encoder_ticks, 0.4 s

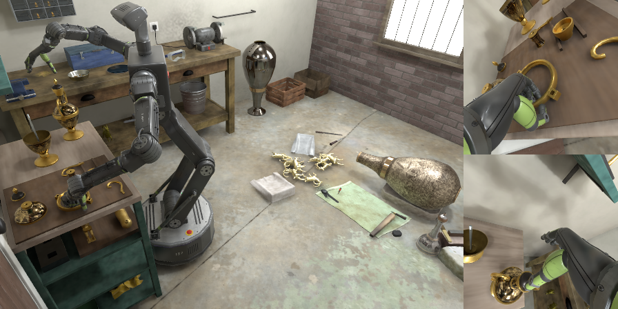R joints 104 43 -78 104 67 -91 63, 537 -178 1207, 9 -1 -100, 99 -10 9, 96, tips 15 -12 123, 21 106 124, 4 106 125, -13 107 122, -28 104 102. L joints -2 71 -20 86 109 -48 -71, 378 430 806, 1 0 -100, -60 80 0, 4, tips 18 -31 106, 19 -56 108, 6 -43 75, -10 -40 66, -21 -39 60. Torso joints 472. Base. Camera -20 1547 1785, -19 -79 -58, -97 24 0
3236,2540,1163,3231,2808,1012,2766,96,15,-12,123,21,106,124,4,106,125,-13,107,122,-28,104,102,2022,2853,1825,3028,3285,1497,1241,4,18,-31,106,19,-56,108,6,-43,75,-10,-40,66,-21,-39,60,472,0,0,2048

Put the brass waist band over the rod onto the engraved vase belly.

3236,2541,1163,3231,2808,1012,2766,96,15,-12,123,21,106,124,4,106,125,-13,107,122,-28,104,102,2018,2856,1826,3031,3286,1500,1244,0,20,-55,93,23,-36,93,6,-43,72,-10,-40,63,-21,-39,57,472,0,0,2048
